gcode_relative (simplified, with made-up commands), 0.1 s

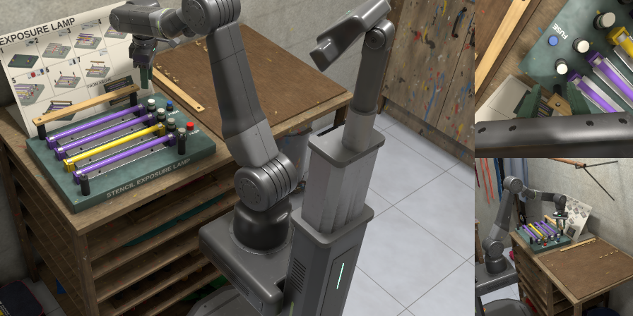R 598 0 132, 0 1 -100, -70 72 0, 40. Base. Camera -704 769 1135, 57 -50 -65, -63 -78 5

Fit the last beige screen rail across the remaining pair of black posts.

G91 G1 X-3.3 Y-15.7 Z-0.2 A0.1 B0.0 C-4.0 S39.8
